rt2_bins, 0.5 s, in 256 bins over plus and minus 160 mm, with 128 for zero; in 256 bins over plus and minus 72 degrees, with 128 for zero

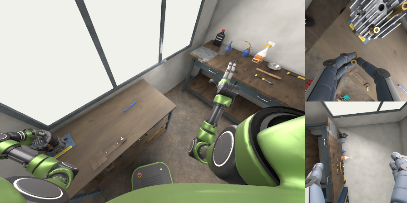R 547 -613 536, 77 -64 0, 0 0 100, 126, tips 0 -87 139, 12 86 140, -12 85 140. L 433 640 291, -6 2 -100, 96 -29 -6, 1, tips 0 9 146, 12 -10 147, -12 -10 147. Base. Camera 104 -15 1029, 56 -12 -82, -22 -98 0

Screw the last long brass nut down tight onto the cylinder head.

0 128 128 128 128 128 128 1 128 128 128 128 128 128 128 128 128 139 183 141 128 126 187 255 128 126 128 128 128 128 128 128 128 128 128 128
